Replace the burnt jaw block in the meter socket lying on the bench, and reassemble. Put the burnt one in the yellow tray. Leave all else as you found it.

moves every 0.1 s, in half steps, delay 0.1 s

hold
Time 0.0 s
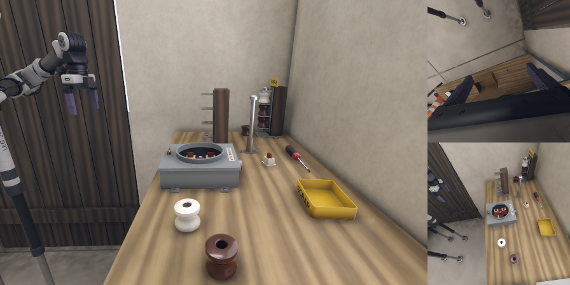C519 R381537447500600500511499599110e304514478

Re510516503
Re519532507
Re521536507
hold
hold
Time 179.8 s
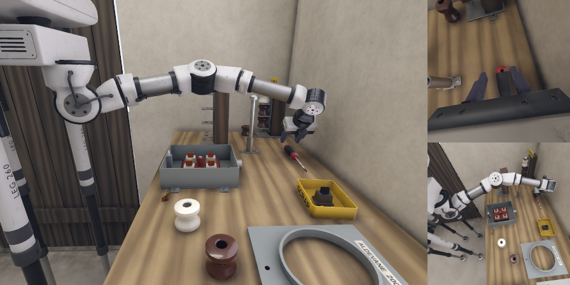C519 R578568456498577564600500503049e491506431

R505470443487532500500
R505470416485540500500
R507484395485544500500
R510494384488546498500
R508496383490546497500
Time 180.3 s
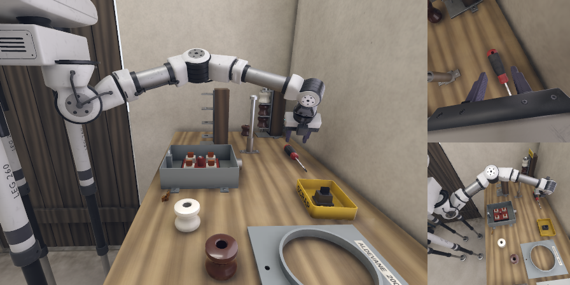C519 R579562439515582555597499476049e487496436

R506498383493546496500
R506500383495544494500e501496496
R509500381498544493500e506510495
R508500383498544491500
R508500383501544490500
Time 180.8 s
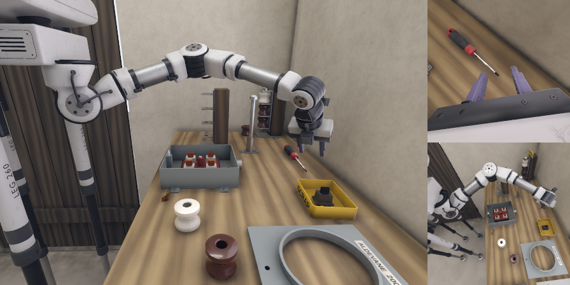C519 R581562407539584539578493438049e486493435

R508498383503542489500
R506498383506542487500
R506498385507542485500
R508500385510542482500
R508500383512540481500
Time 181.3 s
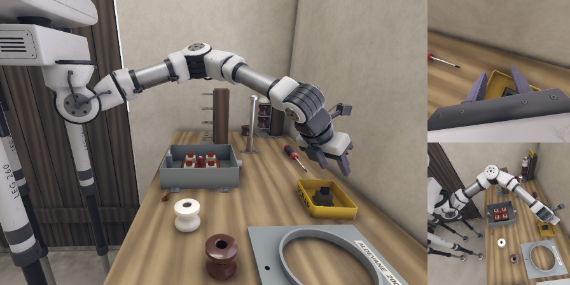C519 R583561375560577523547489412049e489493427

R506504383515540479500
R505508389515538477500e516508446
R505516409515534479500e514512454
R505520437513526483500e510514467
R503514470507516490500
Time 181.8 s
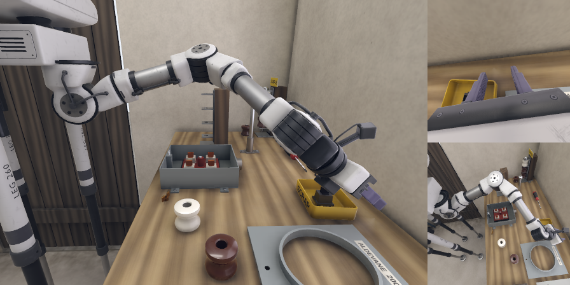C519 R584563346579561507511497401049e494496414

R499504489
hold
hold
B499500500
B490500500
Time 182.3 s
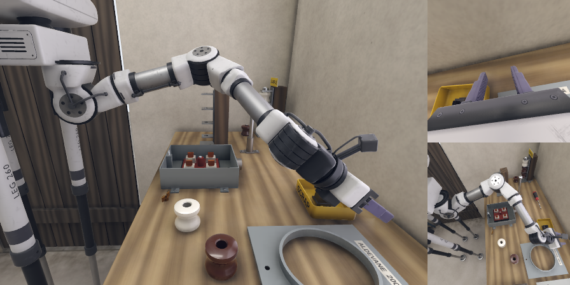C519 R585565342582557503504500400049e494497412

B476500500
B460500501
B450500501
B447500501
B452500500
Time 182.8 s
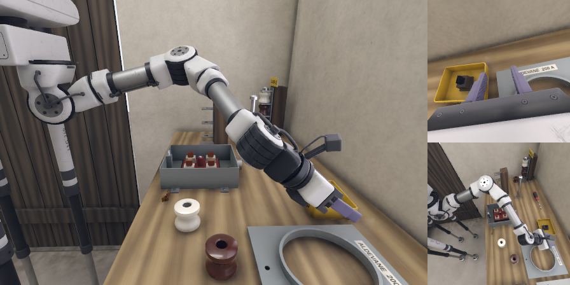C519 R567564342582557504505500400049e479497412

B462500500
B478500500
hold
hold
hold
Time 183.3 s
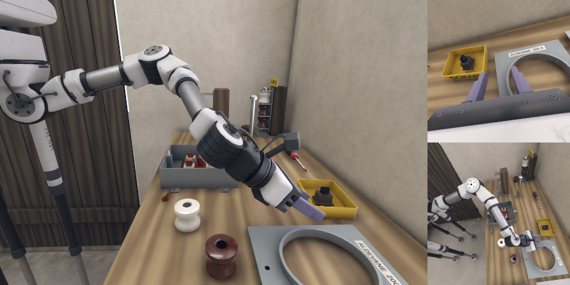C519 R553564341582557504505500400049e462497412

hold
hold
hold
R502502501
hold
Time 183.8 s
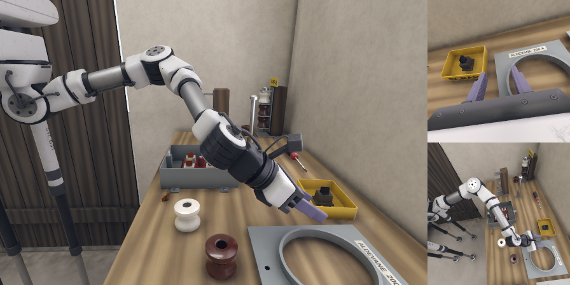C519 R553565341582557504505500400049e463497412

hold
hold
R497508497
R494518494
R494532494
R498542499
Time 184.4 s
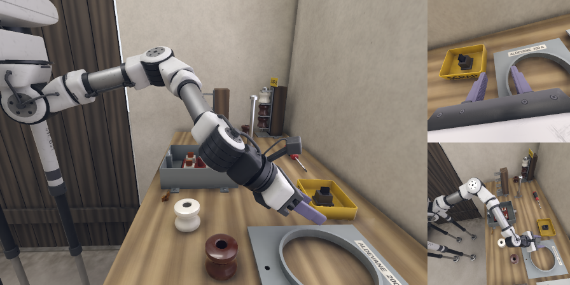C519 R553566341582557504505500400049e463498411

R500540500
R500536500
R500526500
R500522500
R500510500
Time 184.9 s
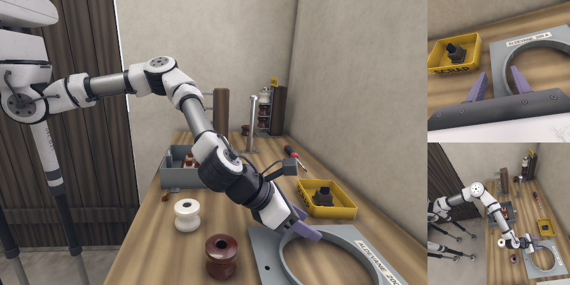C519 R552576340582558504505500400049e465505410

hold
R500500500
R500500500500500500460
R500500500500500500460
R500500500500500500460
hold
R500500500500500500460
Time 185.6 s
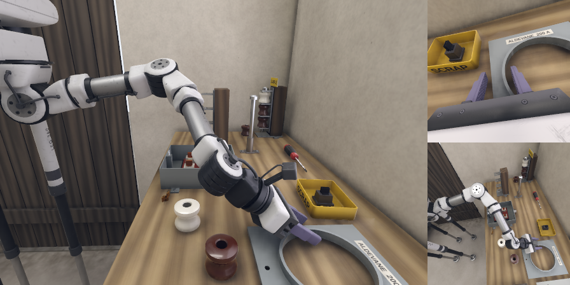C519 R552578340582557504505500400043e465506410

R498500499500500500469
R498498499
R500488500500502500500
R501478498e496480501
R501472498
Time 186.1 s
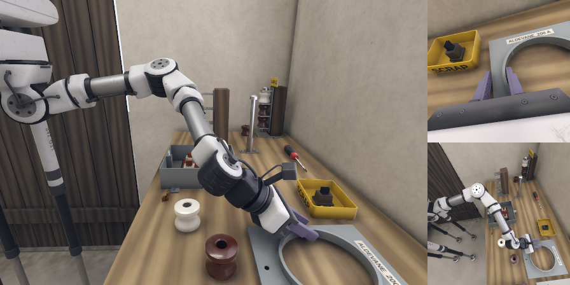C519 R552577341582558504504501400031e465505410

R498476499
R499482502
R500488500496500499500
R501492498
hold
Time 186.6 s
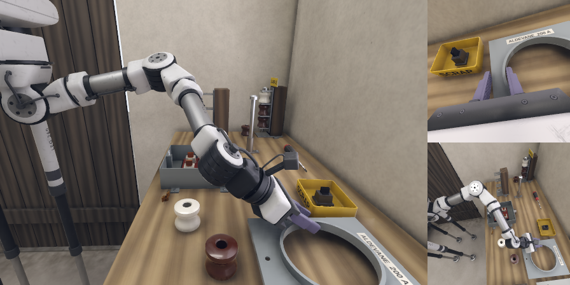C519 R552572340582557504504501400031e464502410

hold
hold
R497462503
R494426506
R485404521e481452534
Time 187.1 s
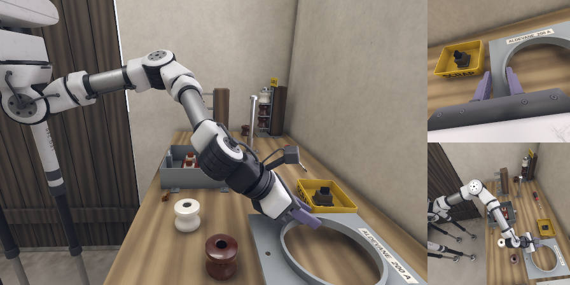C519 R552567341582557503504501400031e463500411

R477406535e479476561
R465418554e475492582
R455436572e469502595
R448454582498498499500e460500597
R441472589e455512599
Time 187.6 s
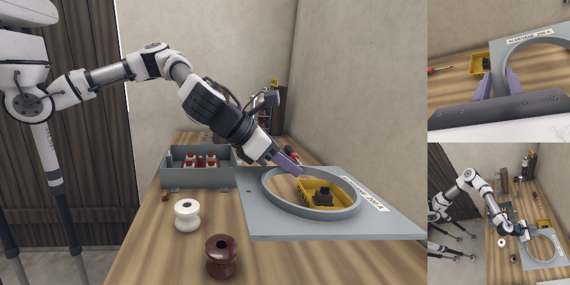C519 R543546354582557503504500400031e457493429

R439488590e449516597
R440496594
R438502594
R438504592
R438506592e419496572
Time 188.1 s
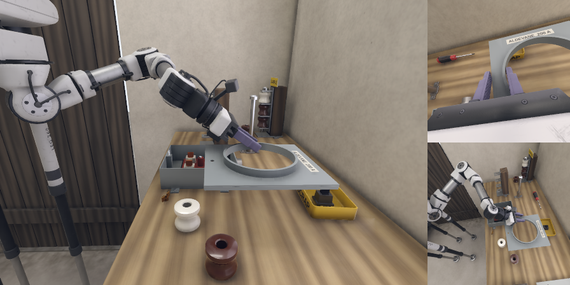C519 R527544379582557504504501400031e441494454

R438506592e410492569
R438504592
R438504594
R438506594
R438504592e384500544
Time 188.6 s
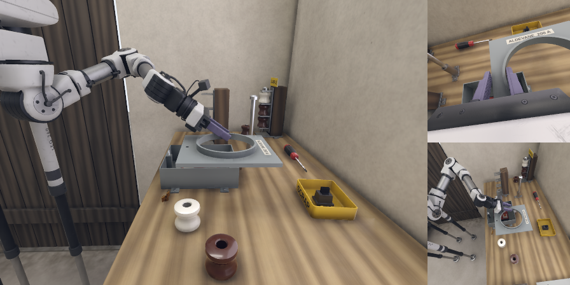C519 R511546404582557504504501400031e416493473

R438504592
R439506590
R446518582e390514519
R457532566498496499500e414520513
R474546538
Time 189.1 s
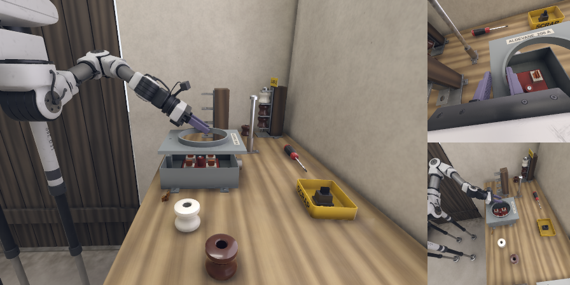C519 R495549427582557504504501400031e384494483

R490550514
R498532499
hold
hold
hold
